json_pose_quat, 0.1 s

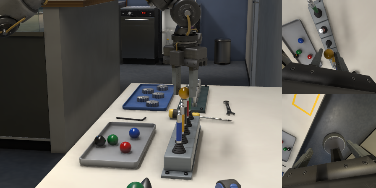R 457 19 272, 0 0 -100, 0 -100 0, 110. L 534 591 163, 0 1 -100, 97 23 0, 40. Camera 1467 -194 456, -80 55 -24, 57 82 -1
{"right": {"position": [0.457, 0.019, 0.272], "rotation": [0.000, 1.000, 0.000, 0.000], "gripper": 0.110}, "left": {"position": [0.534, 0.591, 0.163], "rotation": [0.002, -0.621, -0.784, -0.005], "gripper": 0.040}}

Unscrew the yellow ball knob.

{"left": {"position": [0.534, 0.591, 0.164], "rotation": [0.002, -0.595, -0.804, -0.004], "gripper": 0.000}}
